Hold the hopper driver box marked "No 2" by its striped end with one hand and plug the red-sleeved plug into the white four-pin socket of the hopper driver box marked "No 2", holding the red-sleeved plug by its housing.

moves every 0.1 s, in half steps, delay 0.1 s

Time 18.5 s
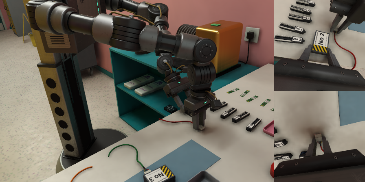C528 R547635424501600500419500442020e490544427 L545633451540571442418500443049e522555548

R496456501500498500500 L494476501500504500500
R490452500500486500500 L494476489500514500500
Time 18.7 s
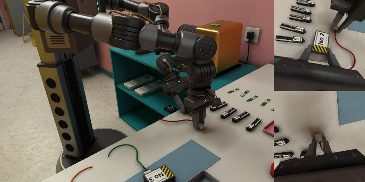C528 R547633424501600500418500442020e490542426 L545632451540571442418500443049e523554549

R481456497500468500500e486458468 L496482476500522500500
R470468491500442500500 L500490465500528500500
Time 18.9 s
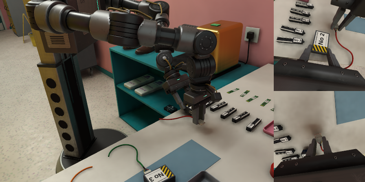C528 R547628424501600500420500439020e489539423 L544629451538571440416500446049e524553549

R460478489500420500500 L498498462500528500500
R451490484500406500500 L499508468500524498500
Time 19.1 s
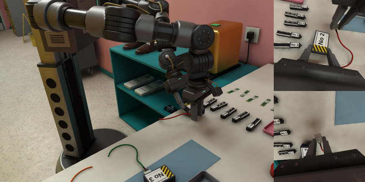C528 R544624423501600500432500427020e486535420 L544628447532571437411500454049e523551548

R451494484500400500500 L500510476500518498500
R451500486498406500500e463476460 L500510488
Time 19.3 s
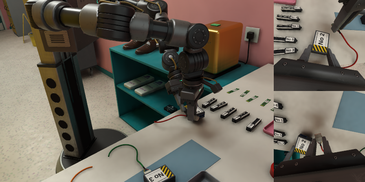C528 R540623421502600500458500409020e482532414 L544629444527571435407500462049e521552545

R458502491498416500500e470476469 L499510496498504500500
R464510492500430500500e476484476
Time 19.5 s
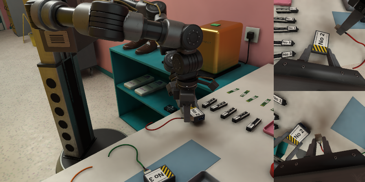C528 R535623420502600500490500401020e478530410 L544630442524571434406501466049e520553544

R475520494500446500500
R486530502500464500500 L500500500
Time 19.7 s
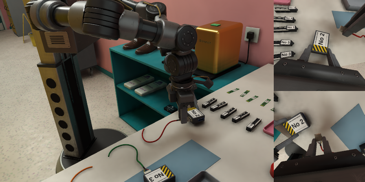C528 R531624419502600500515499401020e476528407 L544631442524571433406500466049e520554544

R496534513500478500500
R506528525
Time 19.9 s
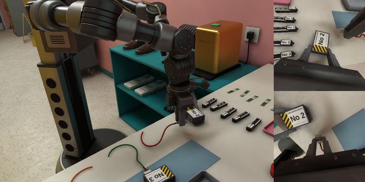C528 R529626419502600500529499404020e475529406 L544631442524570433406500466049e520554544

R514522534
R519512537
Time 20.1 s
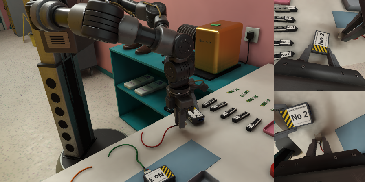C528 R530630421502600500533500406020e476531408 L544631442524571433406500466049e520554544

R516506532
R510500523
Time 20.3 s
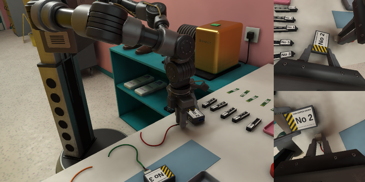C528 R532631425502600500533500406020e478532410 L544631442524570433406500466049e520554544

R506500513
R503498508
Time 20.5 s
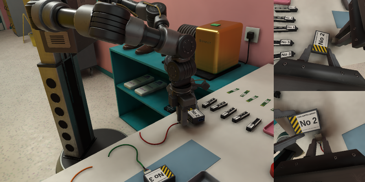C528 R533631427502600500533499405020e480533411 L544631442524570433406500466049e520554544

hold
hold
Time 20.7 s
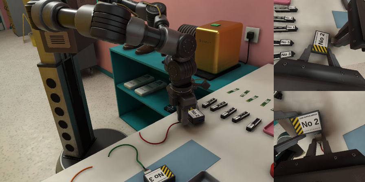C528 R533631428502600500533499405020e480533412 L544631442524570433406500466049e520554544

hold
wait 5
R500502502500496498500
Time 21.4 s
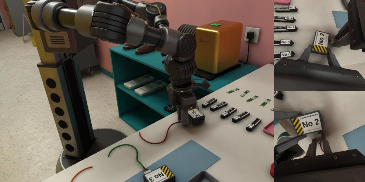C528 R533631428502600500533500405020e480533412 L544631442524570433406500466049e520554544

R503502504
R505502503
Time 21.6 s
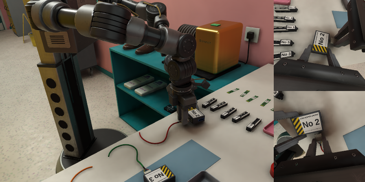C528 R533631428503600500534499406020e480533412 L544631442524570433406500466049e520554544

R509500503502498500500
R509500503
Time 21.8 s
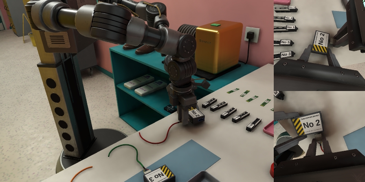C528 R534632428503600500534499406020e480533412 L544631442524570433406500466049e520554544

R507500503500500500500
R507500503
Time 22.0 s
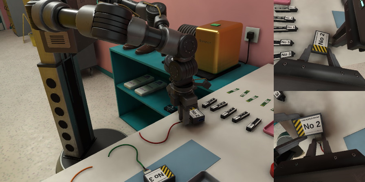C528 R535632429503600501535500406020e481533413 L544631442524570433406500466049e520554544

hold
R507498503500498500500
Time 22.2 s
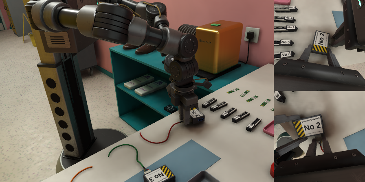C528 R535632429503600501535500406020e481533413 L544631442524570433406500466049e520554544

R507498503500498498500
R509500503502498498500
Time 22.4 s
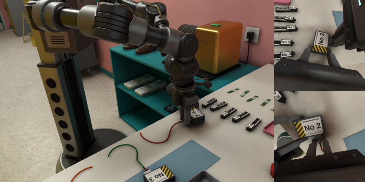C528 R536632429503600501535500406020e482533414 L544631442524571433406500466049e520554544

R511500504502498498500
hold
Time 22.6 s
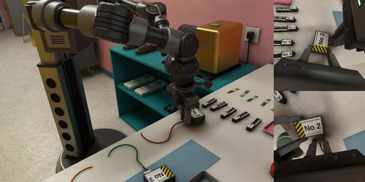C528 R536632429503600501536500407020e482533414 L545631442525571434406501466049e520554544

R507500503
hold
